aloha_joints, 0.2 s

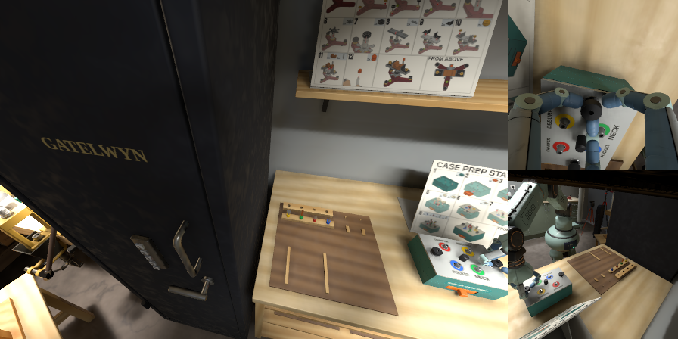R joints 45 53 61 5 62 152, 456 -459 949, 0 0 -100, -95 32 0, 29, tips 0 -23 132, 20 10 132, -19 10 132. Torso joints 305. Base. Camera 53 227 1567, 74 15 -65, 20 -98 0
[0.780, 0.920, 1.063, 0.079, 1.090, 2.653, 0.20, 0.000, -0.023, 0.132, 0.020, 0.010, 0.132, -0.019, 0.010, 0.132, 0.305, 0.000, 0.000, 0.000]

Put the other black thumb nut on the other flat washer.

[0.779, 0.921, 1.059, 0.078, 1.092, 2.174, 0.20, 0.000, -0.023, 0.132, 0.020, 0.011, 0.133, -0.020, 0.011, 0.133, 0.305, 0.000, 0.000, 0.000]
